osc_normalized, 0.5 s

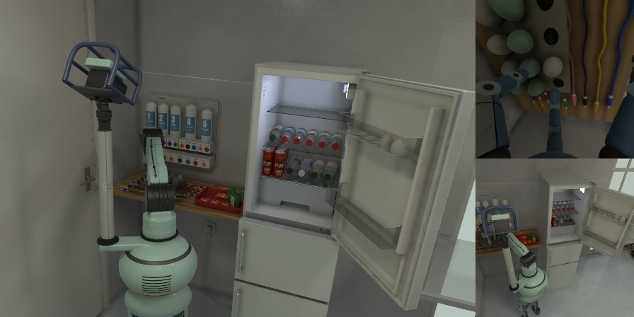R 717 91 106, 27 -9 -96, -36 91 -19, 100, tips 0 -54 147, 97 56 127, -7 4 147. Base. Camera -1436 -76 925, 94 -17 -31, -15 -99 7

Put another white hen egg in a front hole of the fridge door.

[0.002, 0.001, -0.292, 0.000, 0.000, 0.000, -0.41, 0.000, 0.000, 0.000, 0.000, 0.000, 0.000, 0.000, 0.000, 0.000, 0.000, 0.000, 0.000]
